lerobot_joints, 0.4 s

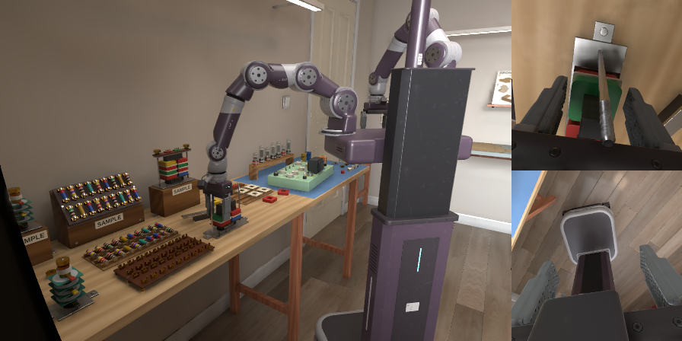R joints -17 2 24 120 0 35 17, 334 -101 303, 0 0 -100, 0 -100 0, 94. L joints 95 59 17 82 0 22 -141, 21 620 67, 0 0 -100, 71 70 0, 64. Torso joints 819. Base. Camera -1020 647 498, 96 -15 -26, -15 -99 0
{"right_j1.pos": -17.3, "right_j2.pos": 1.6, "right_j3.pos": 24.1, "right_j4.pos": 119.5, "right_j5.pos": 0.0, "right_j6.pos": 34.9, "right_j7.pos": 17.3, "right_grip.pos": 100, "left_j1.pos": 95.2, "left_j2.pos": 58.6, "left_j3.pos": 17.3, "left_j4.pos": 82.2, "left_j5.pos": -0.1, "left_j6.pos": 21.6, "left_j7.pos": -140.7, "left_grip.pos": 68, "t1.pos": 819.0, "forward.pos": 0.0, "left.pos": 0.0, "turn_left.pos": 0.0}

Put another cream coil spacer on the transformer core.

{"right_j1.pos": -17.2, "right_j2.pos": 1.6, "right_j3.pos": 24.1, "right_j4.pos": 119.5, "right_j5.pos": 0.1, "right_j6.pos": 34.8, "right_j7.pos": 17.2, "right_grip.pos": 100, "left_j1.pos": 95.2, "left_j2.pos": 49.9, "left_j3.pos": 16.7, "left_j4.pos": 87.7, "left_j5.pos": 0.0, "left_j6.pos": 25.4, "left_j7.pos": -140.8, "left_grip.pos": 68, "t1.pos": 819.0, "forward.pos": 0.0, "left.pos": 0.0, "turn_left.pos": 0.0}
